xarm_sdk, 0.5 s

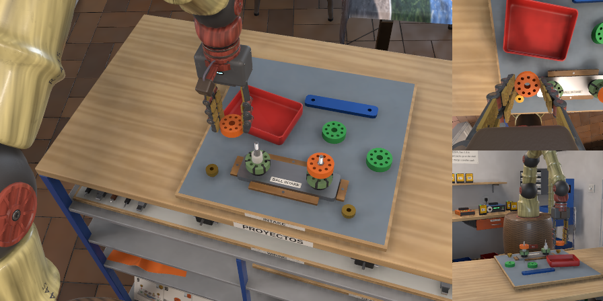R 596 56 114, -1 -1 -100, 11 -99 1, 47. Camera 9 -295 868, 53 34 -78, 44 -90 -9
arm.set_servo_cartesian([596.0, 56.0, 114.4, 179.4, 0.4, 6.6])
arm.set_gripper_position(305)

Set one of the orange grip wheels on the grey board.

arm.set_servo_cartesian([602.7, 71.2, 46.8, 179.8, -0.4, 6.6])
arm.set_gripper_position(416)
